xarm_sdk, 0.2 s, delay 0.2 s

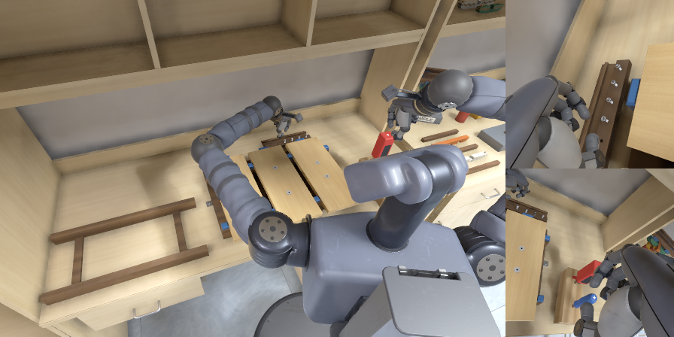R 360 -81 1135, 0 0 -100, 100 0 0, 10, tips 18 29 106, 18 65 108, 6 43 74, -10 40 66, -22 39 59. L 676 190 849, -1 -1 -100, -91 41 0, 10, tips 17 -30 107, 18 -65 108, 6 -44 74, -10 -40 66, -21 -39 59. Base. Camera -271 243 1624, 69 5 -72, 8 -100 1
right.set_servo_cartesian([360.2, -81.2, 1134.8, 179.8, -0.2, 90.0])
right.set_gripper_position(90)
right.move_thumb(17.5, 29.1, 106.3)
right.move_index(17.7, 65.2, 107.8)
right.move_middle(6.2, 43.3, 74.2)
right.move_ring(-9.8, 39.9, 66.1)
right.move_little(-21.7, 39.1, 59.4)
left.set_servo_cartesian([675.8, 190.0, 849.3, 179.8, -0.4, -114.0])
left.set_gripper_position(84)
left.move_thumb(17.4, -29.8, 106.9)
left.move_index(17.9, -65.1, 107.6)
left.move_middle(5.9, -43.6, 73.9)
left.move_ring(-10.0, -40.1, 66.0)
left.move_little(-21.3, -39.2, 59.3)
base.move(0.0, 0.0, 0.0)

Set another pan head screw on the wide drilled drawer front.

right.set_servo_cartesian([360.1, -81.1, 1134.9, 179.9, -0.2, 90.0])
right.set_gripper_position(88)
right.move_thumb(17.5, 29.2, 106.3)
right.move_index(17.7, 65.3, 107.8)
right.move_middle(6.1, 43.3, 74.3)
right.move_ring(-9.9, 39.8, 66.0)
right.move_little(-21.2, 39.0, 59.0)
left.set_servo_cartesian([708.8, 179.4, 815.2, 180.1, -0.1, -110.1])
left.set_gripper_position(83)
left.move_thumb(17.4, -29.9, 106.9)
left.move_index(17.9, -65.1, 107.5)
left.move_middle(5.8, -43.7, 73.7)
left.move_ring(-10.1, -40.6, 65.5)
left.move_little(-21.0, -39.2, 59.3)
